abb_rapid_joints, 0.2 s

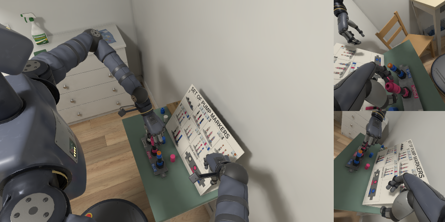R joints 75 52 -93 99 97 -44 -31, 519 -157 202, 0 0 -100, 34 94 0, 45, tips 15 16 124, 23 77 125, 6 77 125, -10 40 66, -22 40 60. L joints 82 52 -120 114 80 -24 -17, 403 126 128, 0 0 -100, -21 98 0, 35, tips 15 -21 124, 24 -72 125, 6 -71 125, -10 -40 66, -22 -39 60. Torso joints 824. Camera 243 -423 929, 26 63 -73, 91 -41 -3
T_ROB_R: MoveAbsJ [75.4,52.0,-92.6,99.0,97.1,-44.0,-31.2], vmax, fine, tool0;
T_ROB_R: g_MoveTo 45.5;
T_ROB_R: Set_thumb [14.9,16.3,124.2];
T_ROB_R: Set_index [23.5,76.7,125.3];
T_ROB_R: Set_middle [6.4,76.8,125.4];
T_ROB_R: Set_ring [-9.6,40.4,65.5];
T_ROB_R: Set_little [-21.6,39.5,59.5];
T_ROB_L: MoveAbsJ [82.0,51.7,-119.6,114.2,80.2,-24.0,-17.2], vmax, fine, tool0;
T_ROB_L: g_MoveTo 35.3;
T_ROB_L: Set_thumb [14.8,-21.3,124.5];
T_ROB_L: Set_index [24.0,-71.7,125.4];
T_ROB_L: Set_middle [6.0,-71.5,125.3];
T_ROB_L: Set_ring [-9.7,-40.1,65.9];
T_ROB_L: Set_little [-21.5,-39.3,59.5];
Set_torso [823.6];

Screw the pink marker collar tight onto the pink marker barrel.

T_ROB_R: MoveAbsJ [75.6,52.1,-92.5,99.2,97.1,-44.1,-31.0], vmax, fine, tool0;
T_ROB_R: Set_thumb [15.0,16.4,124.3];
T_ROB_R: Set_index [23.9,76.5,125.3];
T_ROB_R: Set_middle [6.4,76.7,125.3];
T_ROB_R: Set_ring [-9.6,40.4,65.2];
T_ROB_R: Set_little [-21.2,39.5,58.9];
T_ROB_L: MoveAbsJ [69.0,56.1,-105.5,119.5,52.9,-32.2,14.0], vmax, fine, tool0;
T_ROB_L: g_MoveTo 35.4;
T_ROB_L: Set_thumb [14.9,-20.9,124.5];
T_ROB_L: Set_index [24.0,-71.7,125.3];
T_ROB_L: Set_middle [6.1,-71.5,125.3];
T_ROB_L: Set_ring [-9.7,-40.1,66.2];
T_ROB_L: Set_little [-20.6,-38.7,59.7];
Set_torso [822.3];
